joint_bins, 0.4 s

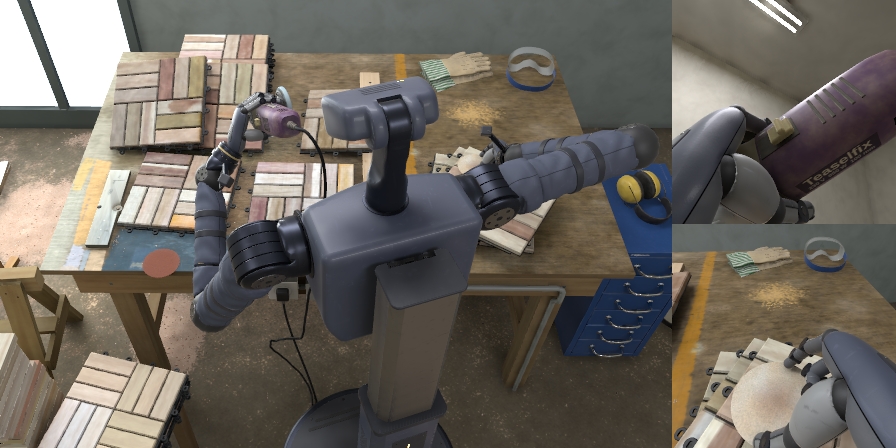R joints 7 97 -47 115 6 -28 143, 460 -463 136, 39 37 -84, 68 -73 0, 52, tips 16 2 125, 16 91 125, 6 45 63, -10 43 56, -22 42 51. L joints 18 19 -10 105 142 -44 -56, 498 77 426, 5 -99 10, -40 -11 -91, 44, tips 18 -8 125, 20 -69 124, 4 -63 124, -12 -67 121, -27 -75 109. Torso joints 765. Base. Camera -664 339 1380, 63 -22 -75, -32 -95 1

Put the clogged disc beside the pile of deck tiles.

126 112 120 113 106 127 141 97 128 128 128 128 129 128 128 128 128 128 128 128 128 128 128 128 128 128 128 128 128 128 75 128 128 128 128 128 128 128 128 128 128 128 128 128 128 128 128 128 128 128
